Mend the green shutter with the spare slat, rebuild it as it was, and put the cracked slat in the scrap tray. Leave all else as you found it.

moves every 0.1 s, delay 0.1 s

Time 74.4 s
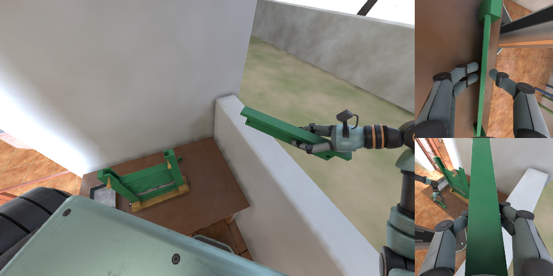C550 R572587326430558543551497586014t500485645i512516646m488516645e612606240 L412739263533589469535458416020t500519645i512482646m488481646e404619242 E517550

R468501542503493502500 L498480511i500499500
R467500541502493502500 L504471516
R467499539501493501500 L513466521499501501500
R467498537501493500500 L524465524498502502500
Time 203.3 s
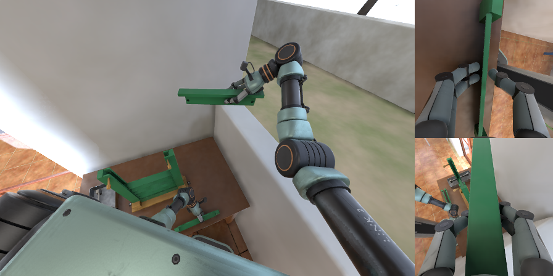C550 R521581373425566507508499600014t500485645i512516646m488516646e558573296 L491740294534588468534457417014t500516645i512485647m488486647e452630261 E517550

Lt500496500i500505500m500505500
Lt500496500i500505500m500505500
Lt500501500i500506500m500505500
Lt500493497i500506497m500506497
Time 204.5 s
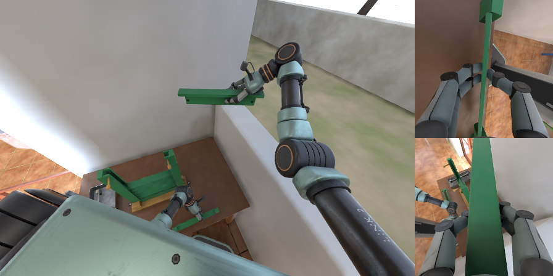C550 R521581373425566507508499600014t500485645i512516646m488516646e558573295 L489730294536588469534457417002t500511644i512492646m488492646e447631251 E517550

L466454498500498495500
L465452499499499495500
L467451500499499496500
L469450501499499496500
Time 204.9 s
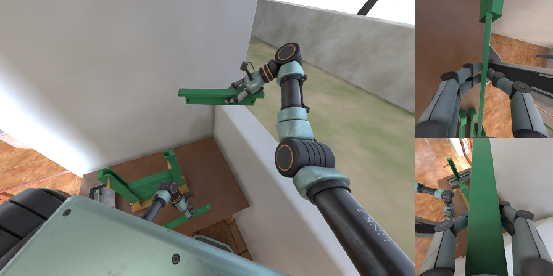C550 R521581373425566507508499600014t500485645i512516646m488516646e558573296 L476711294542586470534455417002t500511644i512492646m488492646e431629241 E517550

L472450502499500497500
L473448504499500498500
L476446505498500499500
L478447507498501499500
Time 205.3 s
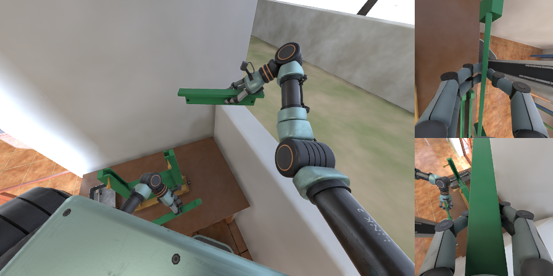C550 R521581373425566507508499600014t500485645i512516646m488516646e558573296 L463690295545584470532453418002t500511644i512492646m488492646e409621240 E517550

L480446509498501500500
L483446511497501501500
L486446514497502501500
L487446517497502502500
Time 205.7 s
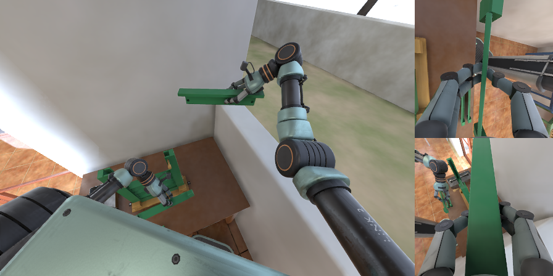C550 R521581374425566507508499600014t500485645i512516646m488516646e559573296 L455667299545583467532451419002t500511644i512492646m488492646e387607251 E517550

L487446520498501503500
L486447523498501503500
L485450525498501503500
L482453528499501503500
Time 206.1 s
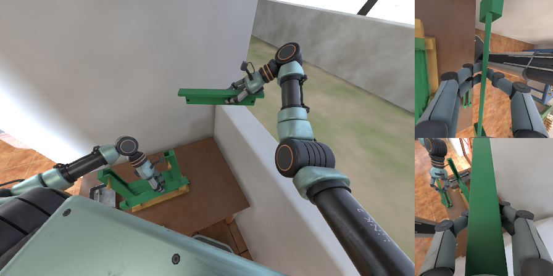C550 R521581373425566507508499600014t500485645i512516646m488516646e559573295 L449646307541583463532449420002t500511644i512492646m488492646e374585269 E517550

L477459531501501503500
L471466534502501503500
L466476535503500502500
L464484534504500502500
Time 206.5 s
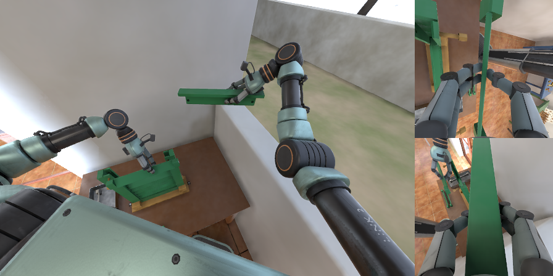C550 R521581373425566507508499600014t500485645i512516646m488516646e559573295 L440629322536585463533451419002t500511644i512492646m488492646e371569280 E517550

L466489529505500502500
L475493521504500501500
L484496511
hold
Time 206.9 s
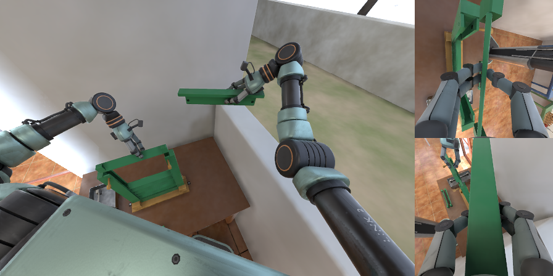C550 R521581373425566507508499600014t500485645i512516646m488516646e559573295 L427624335535588468534456417002t500511644i512492646m488492646e371567282 E517550

hold
hold
hold
hold
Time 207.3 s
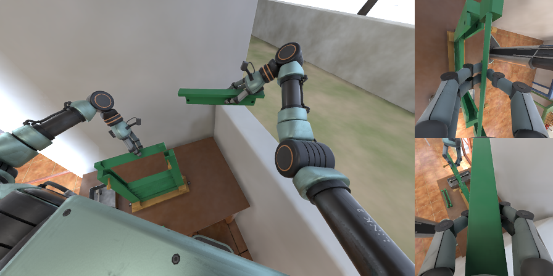C550 R521581373425566507508499600014t500485645i512516646m488516646e559573295 L425624337535588468534456417002t500511644i512492646m488492646e372569282 E517550

L500498496
L500498495
Lt500480490i500516492m500516492
hold
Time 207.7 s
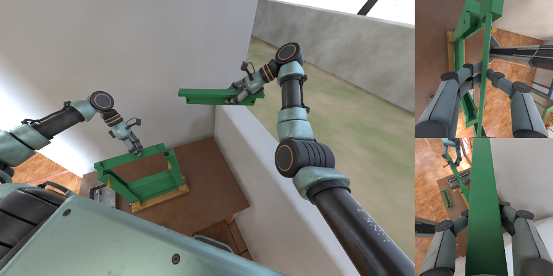C550 R521581373425566507508499600014t500485645i512516646m488516646e559573295 L425624336535588468534457417002t500511644i512492646m488492646e371567282 E517550

hold
L500508497501500502500
L500517498501500503500
L501521498
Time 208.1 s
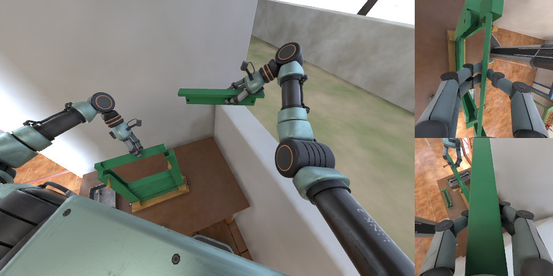C550 R521581373425566507508499600014t500485645i512516646m488516646e559573295 L425626336533589469535458416002t500511644i512492646m488492646e371568282 E517550

L500518498501500501500
L500516498
L500517497
L501524497
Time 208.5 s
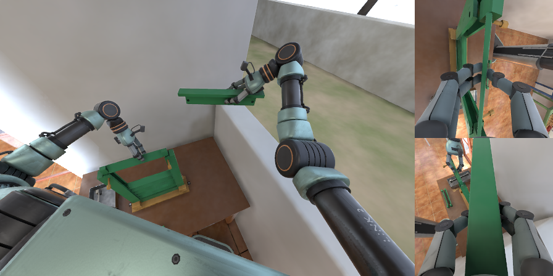C550 R521581373425566507508499600014t500485645i512516646m488516646e559573295 L425635336533589469535459416002t500511644i512492646m488492646e375579280 E517550

L500532498
L501541498
L501547498500500501500
L501549498
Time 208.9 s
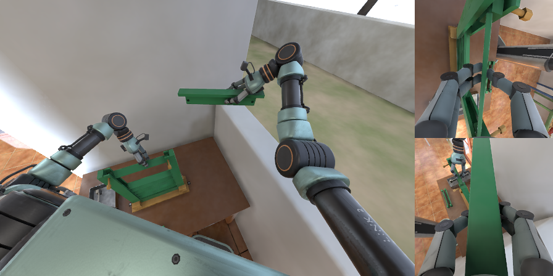C550 R521581373425566507508499600014t500485645i512516646m488516646e559573295 L425650336533589469535458416002t500511644i512492646m488492646e380592278 E517550

L501548498
L501540498
L501532498
L500521498
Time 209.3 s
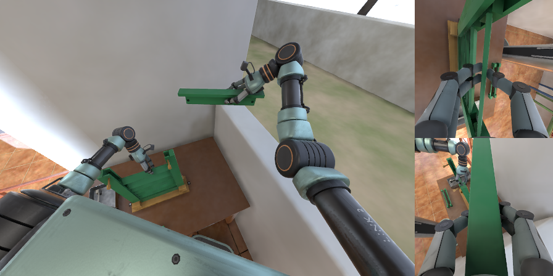C550 R521581373426566507508499600014t500485645i512516646m488516646e559573295 L425669336532589469535458416002t500511644i512492646m488492646e391605276 E517550

L500513498
hold
L501500498
hold
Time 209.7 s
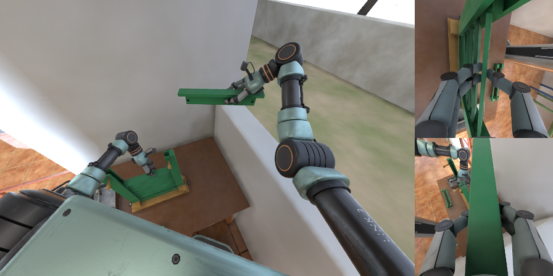C550 R521581373425566507508499600014t500485645i512516646m488516646e559573295 L425675336532590469535459416002t500511644i512492646m488492646e394609276 E517550

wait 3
L501498499
hold
hold
L500498499
hold
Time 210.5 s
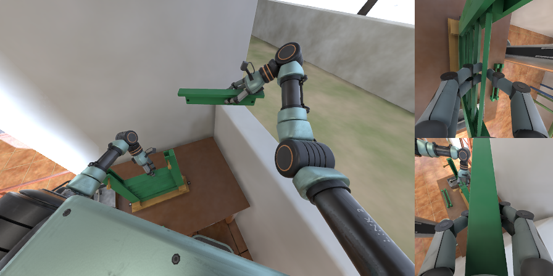C550 R521581373425566507508499600014t500485645i512516646m488516646e559573295 L425675336532590469535459416002t500511644i512492646m488492646e394609276 E517550

Lt500485493i500512494m500513494
L501499499t500495498i500504498m500504498
Lt500501500i500499500m500499500
L501499498t500502500i500498500m500498500
Lt500503500i500497500m500497500
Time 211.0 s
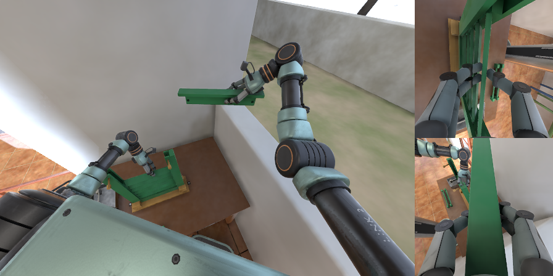C550 R521581373425566507508499600014t500485645i512516646m488516646e559573295 L425675337532590469535459416005t500513645i512490647m488490647e395609276 E517550

Lt500504500i500496500m500496500
L500497499t500508500i500491500m500491500
L499491503t500506500
L498482506i500494500
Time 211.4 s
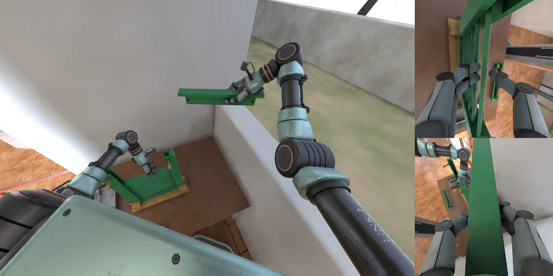C550 R521581373425566507508499600014t500485645i512516646m488516646e559573295 L425674337532590469535459416017t500519645i512484647m488484647e395609276 E517550

L499472501500501501500
L503467492500502502500
L510475473500502503500
L515488457499503503500
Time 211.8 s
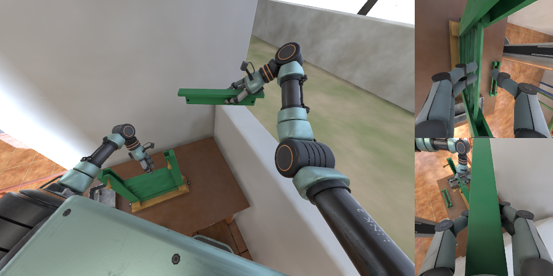C550 R521581373425566507508499600014t500485645i512516646m488516646e559573295 L425663336529590469535460415023t500521645i512480647m488480647e390605277 E517550

L517504449499503503500
L515518450499502502500
L512529454499501501500
L509535459499501501500
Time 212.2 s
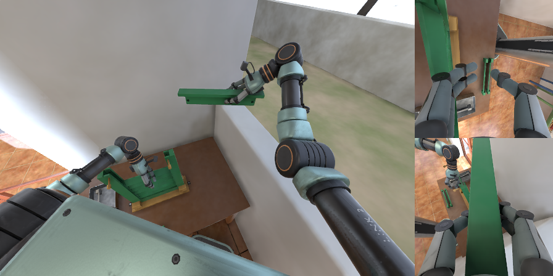C550 R521581373425566507508499600014t500485645i512516646m488516646e559573296 L431667317525591467533460415023t500521645i512480647m488480647e383600267 E517550

L506541464
L502544467
L500546468
L498547470
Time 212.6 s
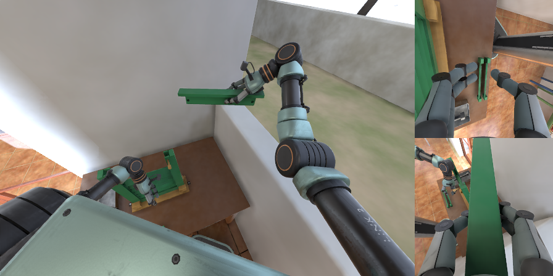C550 R521581373425566507508499600014t500485645i512516646m488516646e559573295 L433685302524591466533459415023t500521645i512480647m488480647e388607253 E517550

L495547472500500499500
L492548473500499499500
L486547474500499499500
L480545475501499498500
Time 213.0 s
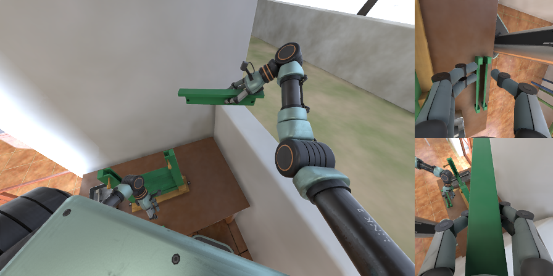C550 R521581374425566507508499600014t500485645i512516646m488516646e559573296 L430705291525590466533459415023t500521645i512480647m488480647e396614244 E517550

L473542477501498497500
L468538478501498497500
L465533480501498497500
L464529481501497497500
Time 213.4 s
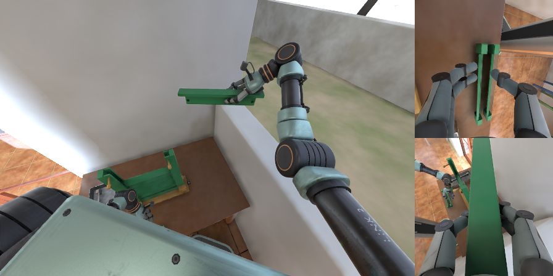C550 R521581374425566507508499600014t500485645i512516646m488516646e559573296 L419723282530589467533457416023t500521645i512480647m488480647e399616243 E517550

L470520485501498497500
L479513489501499498500
L490506494
L497501497
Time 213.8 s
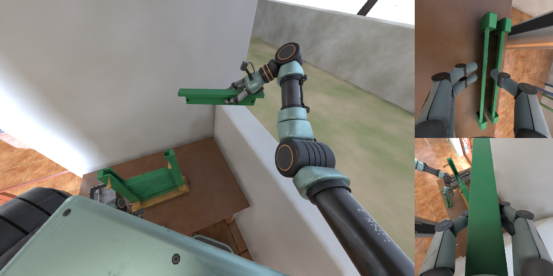C550 R521581374425566507508499600014t500485645i512516646m488516646e559573296 L408731277535588468534457416023t500521645i512480647m488480647e399616247 E517550

hold
hold
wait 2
L500500500
hold
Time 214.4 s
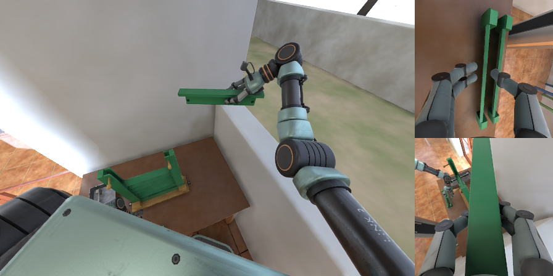C550 R521581374425566507508499600014t500485645i512516646m488516646e559573296 L407731276535588469534457416023t500521645i512480647m488480647e399616247 E517550

hold
hold
L503505496
L505511492
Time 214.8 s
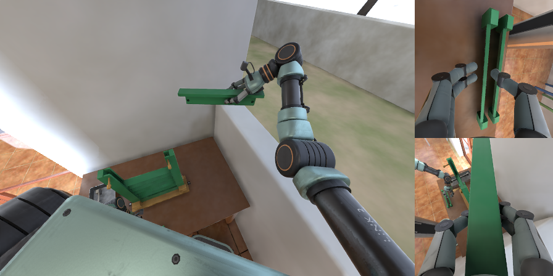C550 R521581374425566507508499600014t500485645i512516646m488516646e559573296 L407732277534588469534457416023t500521645i512480647m488480647e399617248 E517550

L506514490
L504514490
L503513492
L502510493
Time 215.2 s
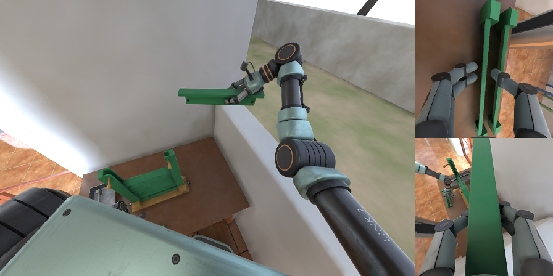C550 R521581374425566507508499600014t500485645i512516646m488516646e559573296 L409738273535588469534457416023t500521645i512480647m488480647e404620249 E517550

L502506496
hold
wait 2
Lt500496501i500505500m500505500
hold
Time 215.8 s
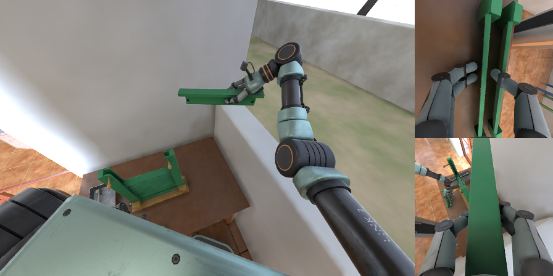C550 R521581373425566507508499600014t500485645i512516646m488516646e559573296 L409740272535588469534457416023t500521645i512480647m488480647e406621251 E517550

Lt500496500i500505500m500505500
Lt500495500i500505500m500505500
Lt500494500i500505500m500505500
Li500505500m500505500
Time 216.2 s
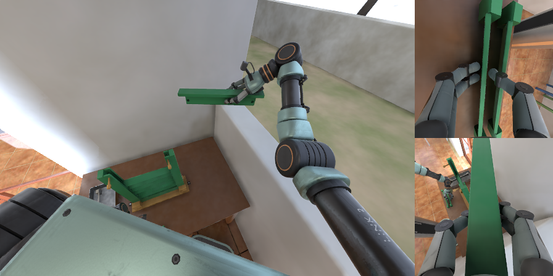C550 R521581374425566507508499600014t500485645i512516646m488516646e559573296 L409740272535588469534457416013t500516646i512486647m488486647e406621251 E517550

Lt500495500i500505500m500505500
Lt500499500i500505500m500505500
Lt500495498i500503499m500503499
Lt500487494i500509496m500509496
Lt500479489i500514493m500514493
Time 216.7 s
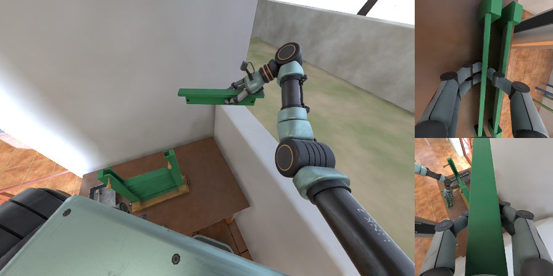C550 R521581374425566507508499600014t500485645i512516646m488516646e559573296 L409740272534588468534457416005t500512646i512491647m488491647e406621251 E517550

Lt500478488i500516492m500516492
L501493499t500478488i500517491m500517491
L501483499i500517492m500517492
L506473502499500501500
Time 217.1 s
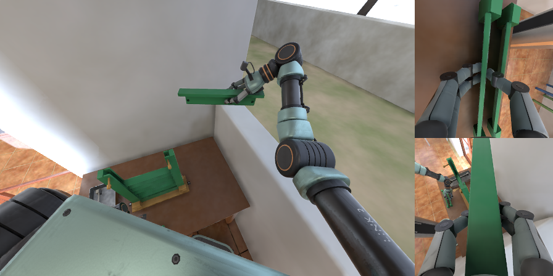C550 R521581373425566507508499600014t500485645i512516646m488516646e559573296 L409739272534588469534457416002t500510645i512491646m488491647e406621250 E517550

L516465507498501501500
L527462513497502501500
L535461518496502501500
L537460521496502501500
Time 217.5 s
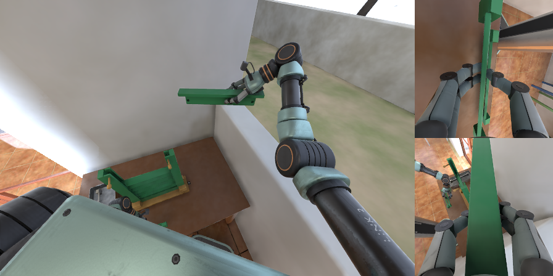C550 R521581374425566507508499600014t500485645i512516646m488516646e559573296 L417725276532588465533455417002t500510645i512491646m488491647e399616242 E517550

L535458521497502502500
L531454520497502501500
L525451518497501500500
L521447518
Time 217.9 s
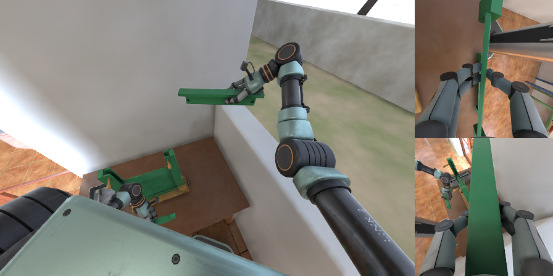C550 R521581374425566507508499600014t500485645i512516646m488516646e558573296 L430707285529587460532452418002t500510645i512491646m488491647e397614241 E517550

L516447517498500500500
L513445516
L511445516498500500500
L510445516
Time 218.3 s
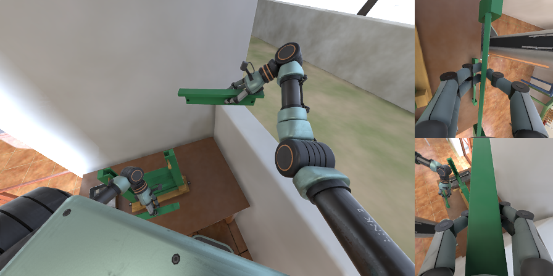C550 R521581373425566507508499600014t500485645i512516646m488516646e559573296 L437684292529586458532450419002t500510645i512491646m488491647e390609247 E517550

L509444517499501499500
L507445517499501499500
L506444518499500499500
L505444519
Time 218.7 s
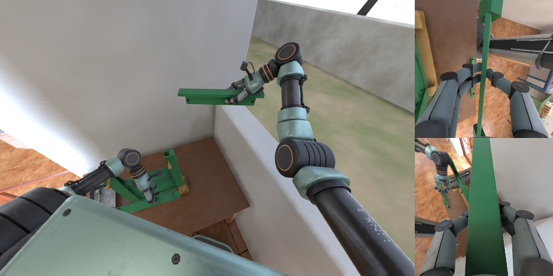C550 R521581373425566507508499600014t500485645i512516646m488516646e559573296 L440662300529585457531449420002t500510645i512491646m488491647e381599258 E517550

L504445520
L501448522
L497448527501499499500
L491454532502498499500
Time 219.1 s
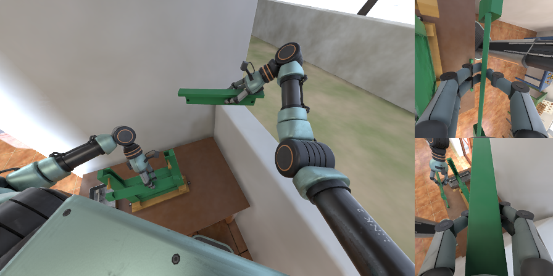C550 R521581373425566507508499600014t500485645i512516646m488516646e559573295 L441639310529585457531449420002t500510645i512491646m488491647e374583272 E517550

L483463536504498499500
L475472540505498498500
L469483539506497498500
L470490534506497498500
